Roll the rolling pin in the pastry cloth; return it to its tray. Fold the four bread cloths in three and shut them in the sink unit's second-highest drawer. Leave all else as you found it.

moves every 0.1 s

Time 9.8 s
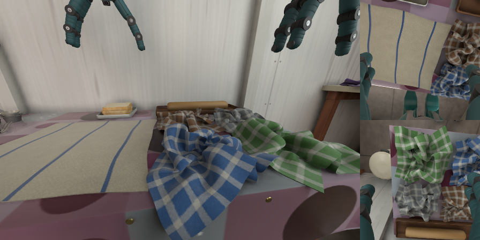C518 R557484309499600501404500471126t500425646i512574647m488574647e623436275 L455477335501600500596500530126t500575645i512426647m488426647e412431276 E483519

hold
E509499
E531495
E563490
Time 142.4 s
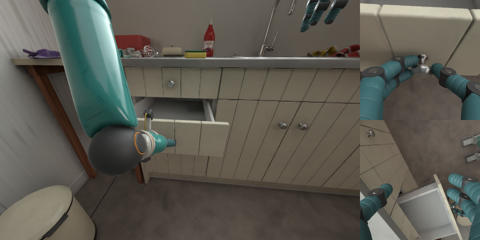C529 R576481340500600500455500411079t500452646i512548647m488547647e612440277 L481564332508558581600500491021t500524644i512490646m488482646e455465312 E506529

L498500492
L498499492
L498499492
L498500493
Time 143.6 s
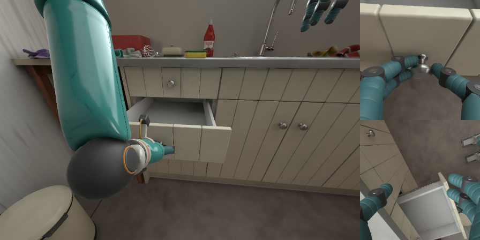C529 R576481340500600500455500411079t500452646i512548647m488547647e612440277 L481564325508557582600500491021t500524644i512490646m488482646e456468312 E506529

L498499492
L498500493
L498499493
L498499492
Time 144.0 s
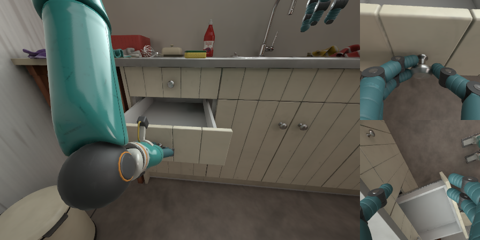C529 R576481340500600500455500411079t500452646i512548647m488547647e612440277 L481564322508557581600500491021t500524644i512490646m488482646e456469312 E506529

L498499492
L499499492
L499499492
L499499493
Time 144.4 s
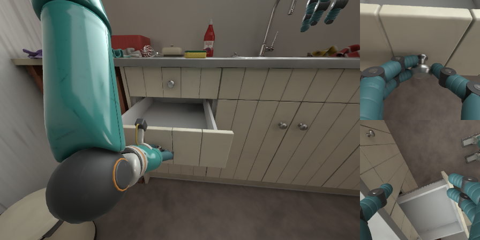C529 R576481340500600500455500411079t500452646i512548647m488547647e612440277 L480564320507558581600500491021t500524644i512490646m488482646e457470311 E506529

L499499493
L499499492
L499499492
L499499492
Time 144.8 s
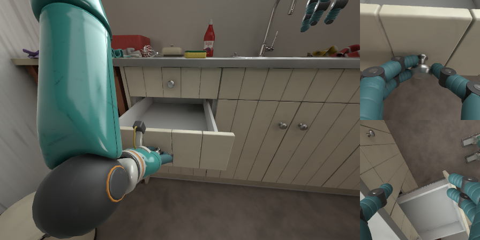C529 R576481340500600500455500411079t500452646i512548647m488547647e612440277 L480564317507558581600500491021t500524644i512490646m488482646e457471311 E506529

L499499492
L499499492
L499499493
L499499493
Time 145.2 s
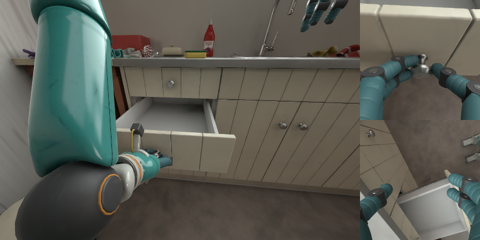C529 R576481340500600500455500411079t500452646i512548647m488547647e612440277 L480564315507558581600500491021t500524644i512490646m488482646e458473311 E506529

L499499492
L499499492
L499499492
L499499492
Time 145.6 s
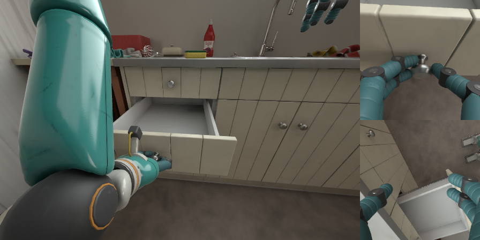C529 R576481340500600500455500411079t500452646i512548647m488547647e612440277 L480564313507557581600500491021t500524644i512490646m488482646e458474311 E506529

L499499492
L499499492
L499499493
L500499493
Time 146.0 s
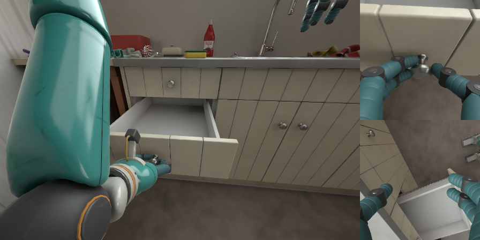C529 R576481340500600500455500411079t500452646i512548647m488547647e612440277 L479564310507558581600500491021t500524644i512490646m488482646e459476310 E506529

L500499493
L499499492
L499499492
L500499492
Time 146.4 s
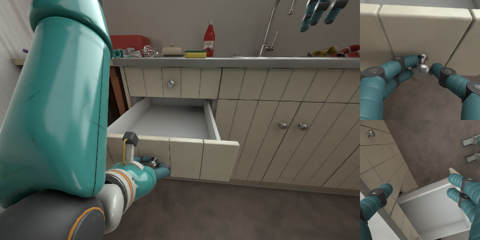C529 R576481340500600500455500411079t500452646i512548647m488547647e612440277 L479564307507558581600500491021t500524644i512490646m488482646e459478310 E506529

L500499492
L500499492500500499500
L500499492
L500499492
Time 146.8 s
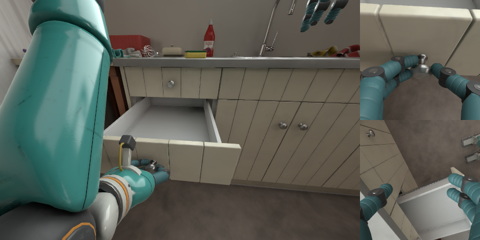C529 R576481340500600500455500411079t500452646i512548647m488547647e612440277 L479564305508558581600500491021t500524644i512490646m488481647e460479309 E506529

L500499494
L500499496
hold
hold
L500500500
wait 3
Lt500480492i500515493m500518493
Lt500496499i500503499m500503499
Lt500501500i500499500m500499500
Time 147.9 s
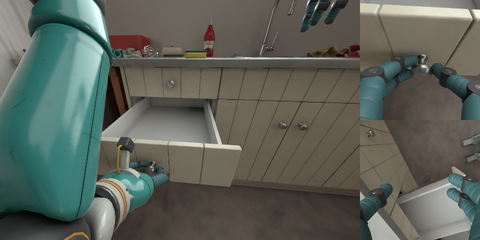C528 R576481340500600500455500411079t500452646i512548647m488547647e612440277 L479564304508558581600500491023t500525644i512489646m488481647e460480309 E506529

Lt500502500i500498500m500498500
Lt500503500i500497500m500497500
Lt500506500i500491500m500493500
Lt500515500i500474499m500484499
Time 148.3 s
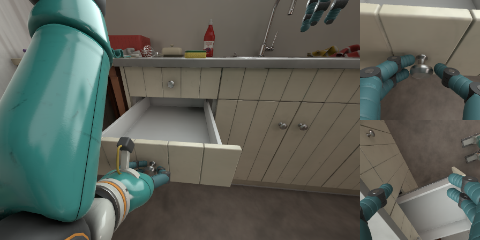C528 R576481340500600500455500411079t500452646i512548647m488547647e612440277 L479564304508558581600500491034t500530645i512483647m488475647e460480309 E506529

Lt500513501i500474499m500486500
Lt500507501i500484500
Lt500499500i500495500
Lt500498500m500499500
hold
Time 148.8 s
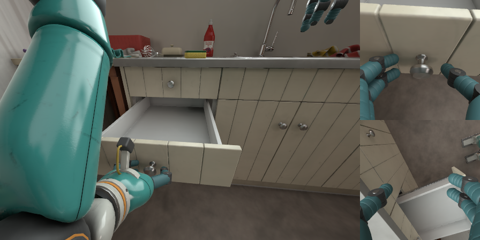C528 R576481340500600500455500411079t500452646i512548647m488547647e612440277 L479564304508557581600500491058t500538645i512463646m488463647e460480309 E506529

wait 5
L499500500 B498500500
B491500500
B479500500
B466500500
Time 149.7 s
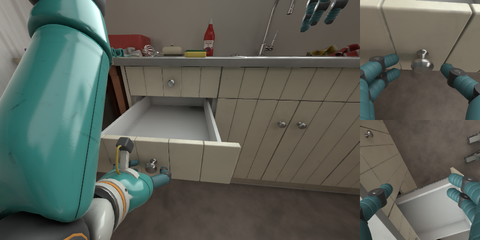C529 R576481340500600499455499411079t500452646i512548647m488547647e612440276 L479564303508558581600500491058t500538645i512463646m488463647e460480308 E506529

B455500500
B447500499
B441500499
B438500500
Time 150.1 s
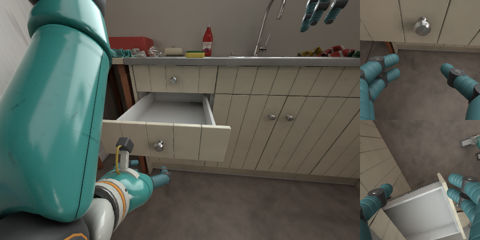C529 R576481340500600499455500411079t500452646i512548647m488547647e612440276 L479564304508558581600500491058t500538645i512463646m488463647e460480309 E506529

B436500500
B438500500
B442500500
B449500500
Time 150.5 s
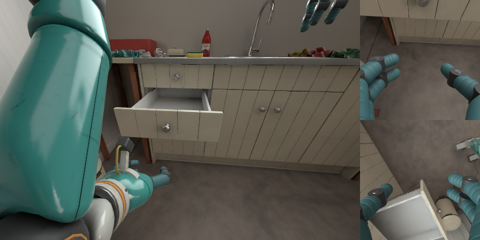C528 R576481340500600500455500411079t500452646i512548647m488547647e612440274 L479564304508557582600500491058t500538645i512463646m488463647e459481307 E506529

B457500499
B467500499
B479500500
B491500500
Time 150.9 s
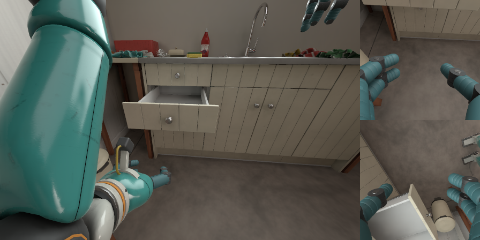C528 R576481340500600500455500411079t500452646i512548647m488547647e612440277 L479564304508557582600500491058t500538645i512463646m488463647e460481310 E506529

hold
hold
hold
hold
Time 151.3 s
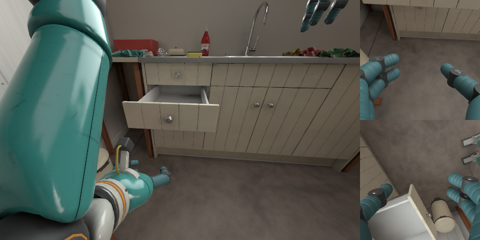C529 R576481340500600500455500411079t500452646i512548647m488547647e612440277 L479564304508557581600500491058t500538645i512463646m488463647e460480309 E506529

hold
hold
hold
L499495504497499500500t500495500i500505500m500505500
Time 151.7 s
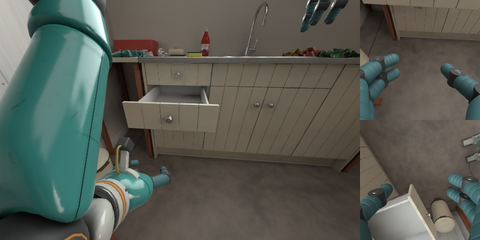C528 R576481340500600500455500411079t500452646i512548647m488547647e612440277 L479564304508558581600500491058t500538645i512463646m488463647e460480309 E506529

L497488509494498499500
L495481516491497498500t500495500i500505500m500505500
L493475521487496498500t500495500i500505500m500505500
L493472523485495498500t500495500i500505500m500505500
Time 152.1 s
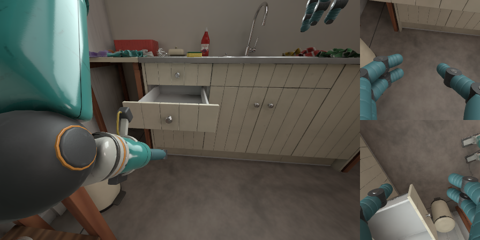C529 R576481340500600500455500411079t500452646i512548647m488547647e612440277 L476555311505570571600496497046t500532645i512469646m488469647e450463313 E506529

L493471523485495497500t500496499i500503499m500503499e447444497
L493471523486495497500t500487497i500510498m500510498e437457491
Re500498499 L493472522486495497500t500496499i500503500m500503499e439465486
L494473520488493497500t500502501i500499501m500499501e454474484
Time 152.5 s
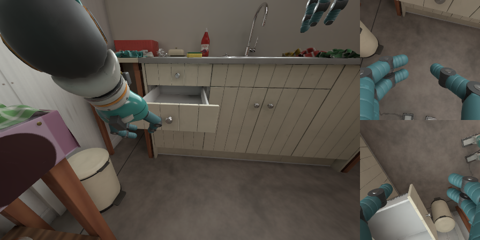C528 R576481340500600500455500411079t500452646i512548647m488547647e612440277 L473543320504583555599491506031t500524644i512475646m488476646e426442310 E506529

L495475515490490496500m500496501
L495475513492488496500
L495477511494487497500i500499500
L495478510494486497500
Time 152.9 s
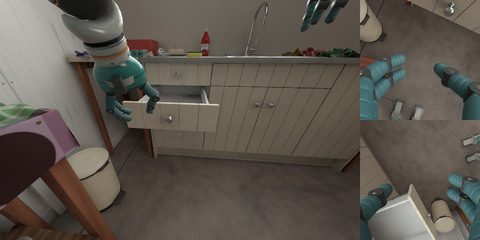C528 R576481340500600500455500411079t500452646i512548647m488547647e612439277 L471532326499589546596488525039t500529645i512472646m488472647e415432304 E506529

L495478509494486497500e492483490
L494478509494486497500e493482489
L495477510494486497500
L495478510494486497500
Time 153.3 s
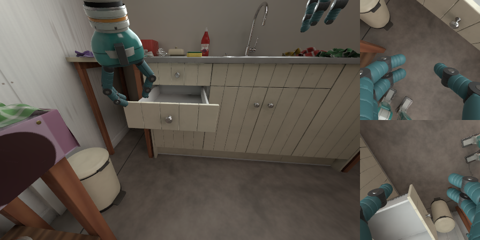C528 R576481340500600500455500411079t500452646i512548647m488547647e612440277 L468524329496593538589486544039t500529645i512472646m488472647e412425299 E506529

L495477510494486497500
L494478510494485497500
L495478510494486497500
L495478509494486497500
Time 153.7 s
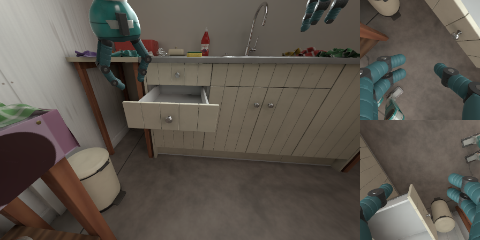C528 R576481340500600500455500411079t500452646i512548647m488547647e612440277 L466512333493596526575487565040t500529645i512472646m488472647e408422295 E506529

L495477509494486497500
L495477510495486496500e497493494
L494478510495486496500
L494478510494486497500
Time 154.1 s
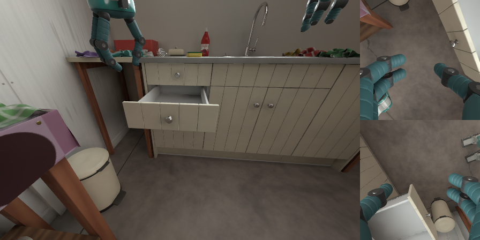C528 R576481340500600500455500411079t500452646i512548647m488547647e612440277 L463503337495598517558490581040t500529645i512472646m488472647e406420293 E506529

L495478510493486497500
L495478510494486497500
L495478509494486497500
L495478509494486497500
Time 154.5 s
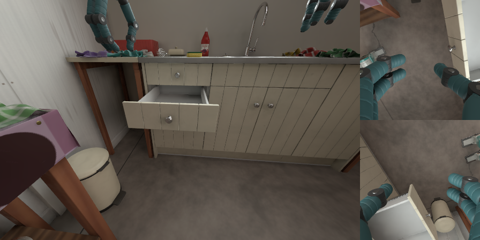C528 R576481340500600500455500411079t500452646i512548647m488547647e612440277 L461493341497600506539496592040t500529645i512472646m488472647e406419292 E506529

L495479509495487497500
L496484507496490498500
L497489505497493498500
L498494503
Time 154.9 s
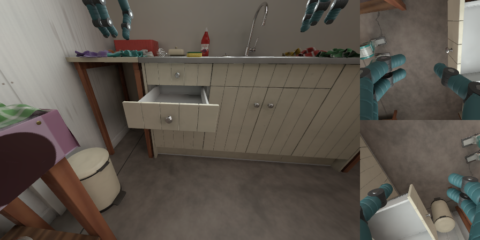C528 R576481340500600500455500411079t500452646i512548647m488547647e612440277 L460487343500600500527500596040t500529645i512472646m488472647e406419292 E506529

hold
hold
hold
B500500502
B501500506
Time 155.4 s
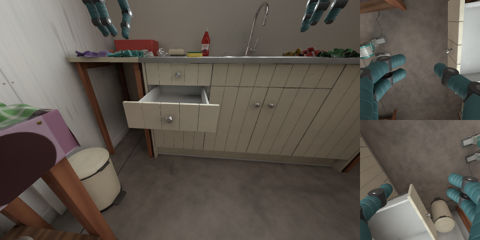C528 R576481340500600500455500411079t500452646i512548647m488547647e612440276 L460486343500600500526500596040t500529645i512472646m488472647e407419292 E506529

B501501513
B501501520
B501501527
B501502533
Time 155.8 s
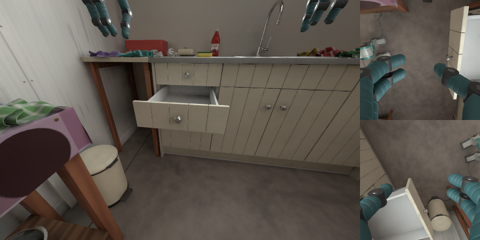C528 R576481340500600500455500411079t500452646i512548647m488547647e613440275 L460486343500600500527500596040t500529645i512472646m488472647e408419293 E506529

B502502539
B502502545
B502503551
B502503556
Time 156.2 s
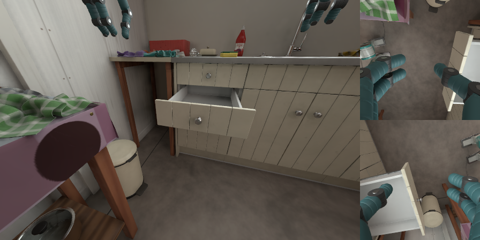C529 R576481340500600500455500411079t500452646i512548647m488547647e614440274 L460486343500600500527500596040t500529645i512472646m488472647e408419294 E506529

B502503561
B503503566
B503504570
B503504573
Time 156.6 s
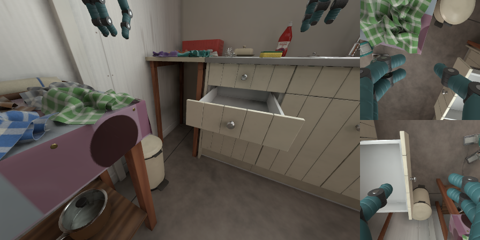C529 R576481340500600499455500411079t500452646i512548647m488547647e612440277 L460486343500600500527500596040t500529645i512472646m488472647e406419292 E506529

B503504576
B503504579
B503504581
B503505582
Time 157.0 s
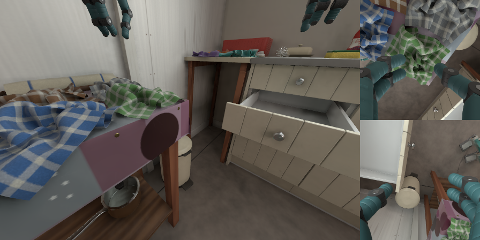C529 R576481340500600499455500411079t500452646i512548647m488547647e614440273 L460486343501600500527500596040t500529645i512472646m488472647e409419295 E506529

B504505583
L500500500 B504504584
B503504583
B503504582
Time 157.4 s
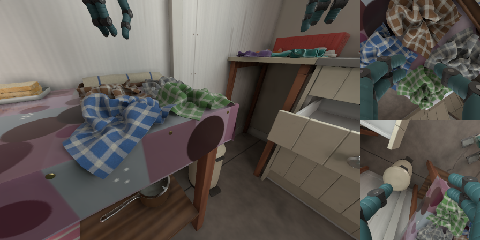C529 R576481340500600499455499411079t500452646i512548647m488547647e614440273 L460486343501600500527500596040t500529645i512472646m488472647e409419295 E506529

B503505581
B503505579
B503504577
B503503574
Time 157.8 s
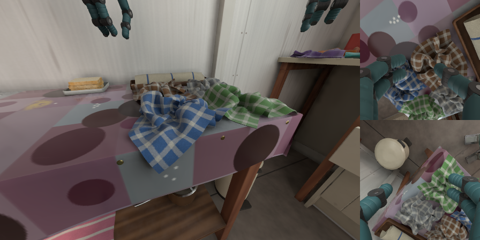C529 R576481340500600499455500411079t500452646i512548647m488547647e614440273 L460486343501600500527500596040t500529645i512472646m488472647e409419294 E506529

B503503570
B503504566
B503504562
B502503557
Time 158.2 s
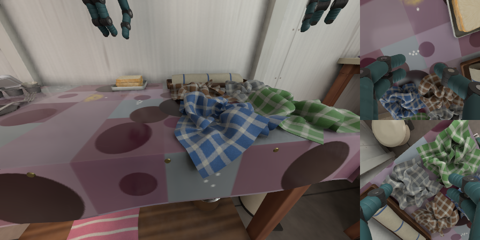C529 R576481340500600499455500411079t500452646i512548647m488547647e612440277 L460486343501600500527500596040t500529645i512472646m488472647e406419292 E506529

B502502552
B502502546
B502502540
B501502534
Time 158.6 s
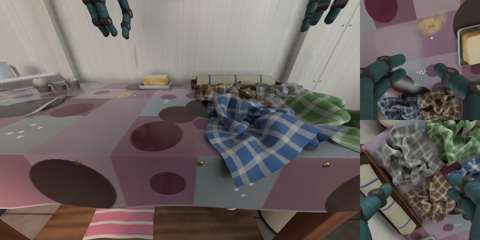C529 R576481340500600499455500411079t500452646i512548647m488547647e613440275 L460486343501600500527500596040t500529645i512472646m488472647e408419293 E506529

B501502528
B501501521
B501501514
B500500507
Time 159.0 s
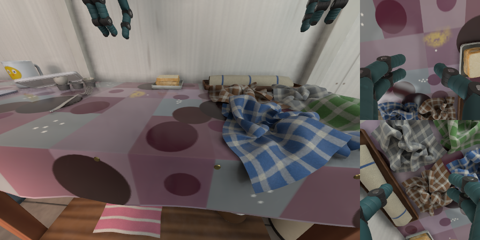C529 R576481340500600500455500411079t500452646i512548647m488547647e612440276 L460486343501600500527500596040t500529645i512472646m488472647e407419292 E506529

hold
hold
hold
hold
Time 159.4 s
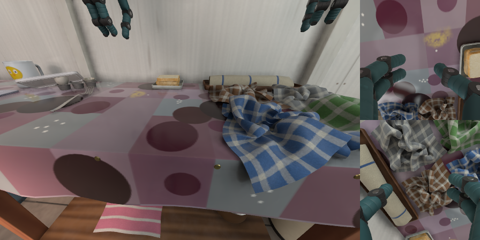C528 R576481340500600500455500411079t500452646i512548647m488547647e612440277 L460486343500600500527500596040t500529645i512472646m488472647e406419292 E506529

hold
hold
hold
R499502499500499500500t500507500i500492500m500492500 L508502502500499500500t500495500i500505500m500505500
R498505499500498500500t500511500i500488500m500488500 L517504504
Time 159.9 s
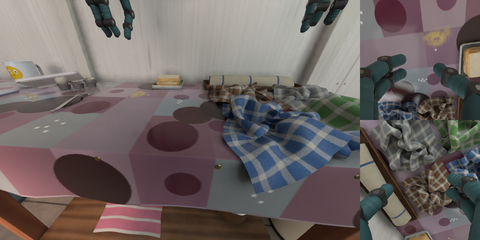C528 R576482339500600500456500410072t500455646i512544647m488543647e612440277 L462487344500600500526500597035t500526645i512474646m488474647e408419293 E506529

R497509498500497500500i500488500m500488500 L529506506500498500500t500499500i500501500m500501500
R495511497500497500500t500510500i500488500m500488500 L538508508500497500500t500493498i500505499m500505499
R495512496500496500500t500511500i500488500m500488500 L542509509500496500500t500499500i500500501m500501500
R495512496500496500500t500512500i500488500m500489500 L544509509500496500500t500494499i500505499m500505499
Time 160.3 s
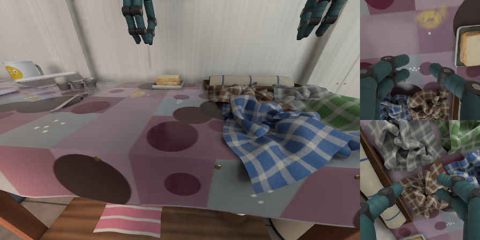C529 R574486338501600500461500408044t500468646i512529647m488529647e613441276 L478490348500600500521500598028t500522645i512477647m488478646e420420299 E506529

R494512496500496501500t500505500i500495500m500495500 L544510509500496500500t500502501i500500501m500499500e542505512
R494513496500496501500t500506500i500496500m500496500 L543509509501496500500
R494513496500496500500t500508498i500495499m500494499 L543508509501497500500
R494512497500496500500t500503500i500498500m500498500 L543509509500497500500
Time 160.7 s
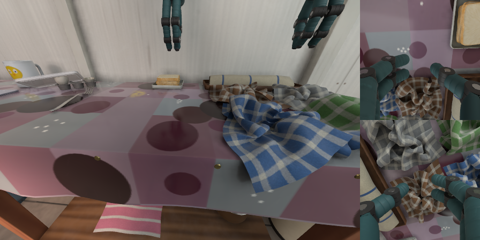C528 R571491337500600500465500406031t500475645i512524647m488523647e614444276 L495493351500600500516500599029t500523645i512477647m488477646e439423304 E506529

R494512497500496500500t500507498i500494499m500495499 L543510510500496500500
R495512496500496500500t500498500i500501500m500501500 L544509510501496499500
R495513496500496500500 L543509509501497500500
R495512497500496500500t500497501 L540509508501497500500
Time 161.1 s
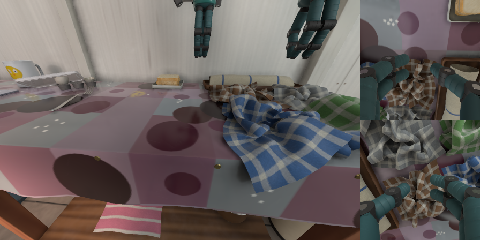C528 R569497335500600500472500404028t500477645i512522646m488522646e615446276 L516498356499600500510501599030t500524645i512477647m488477646e460432306 E506529

R496509498500497501500 L532507507500497500500
R497506498500498501500 L522504506
R498503499500499500500 L511501503501499499500
hold
